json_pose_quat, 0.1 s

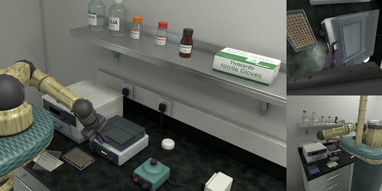R 454 0 1021, 45 -1 -89, 89 1 45, 8. Camera -288 -762 1796, 71 53 -46, 62 -78 6
{"arm": {"position": [0.454, 0.000, 1.021], "rotation": [0.167, 0.684, 0.692, 0.160], "gripper": 0.008}}

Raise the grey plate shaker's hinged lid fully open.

{"arm": {"position": [0.460, 0.000, 1.051], "rotation": [0.182, 0.684, 0.686, 0.171], "gripper": 0.000}}
